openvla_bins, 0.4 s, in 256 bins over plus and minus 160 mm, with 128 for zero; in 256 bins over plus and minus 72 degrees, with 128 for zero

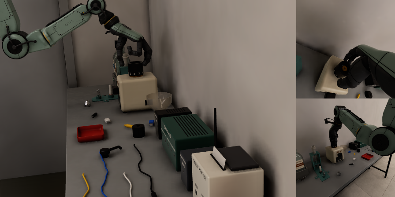R -58 -146 1753, 6 96 27, 100 -4 -8, 72, tips 19 10 149, 31 102 150, 8 101 150, -14 48 80. Camera 528, -6 -96 -27

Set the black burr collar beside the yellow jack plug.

133 134 129 128 128 128 136 128 132 128 128 122 128 128 123 128 128 128 128
